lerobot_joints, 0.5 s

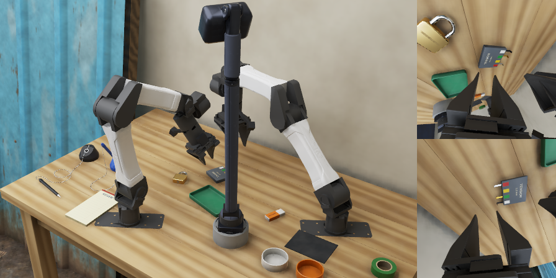R joints 42 48 43 89 89 7, 370 -14 93, 0 2 -100, -56 83 1, 40. L joints 36 -9 126 43 66 -103, 296 89 77, 0 -51 -86, 59 -70 41, 30. Camera -1199 -27 984, 87 6 -49, 7 -100 0
{"right_j1.pos": 41.7, "right_j2.pos": 48.2, "right_j3.pos": 42.6, "right_j4.pos": 88.6, "right_j5.pos": 89.4, "right_j6.pos": 7.4, "right_grip.pos": 53, "left_j1.pos": 36.4, "left_j2.pos": -9.0, "left_j3.pos": 126.3, "left_j4.pos": 43.2, "left_j5.pos": 66.1, "left_j6.pos": -103.4, "left_grip.pos": 40}

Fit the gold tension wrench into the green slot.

{"right_j1.pos": 41.2, "right_j2.pos": 48.2, "right_j3.pos": 41.0, "right_j4.pos": 89.8, "right_j5.pos": 89.4, "right_j6.pos": 7.0, "right_grip.pos": 53, "left_j1.pos": 36.3, "left_j2.pos": -9.6, "left_j3.pos": 126.0, "left_j4.pos": 44.7, "left_j5.pos": 66.1, "left_j6.pos": -103.5, "left_grip.pos": 40}
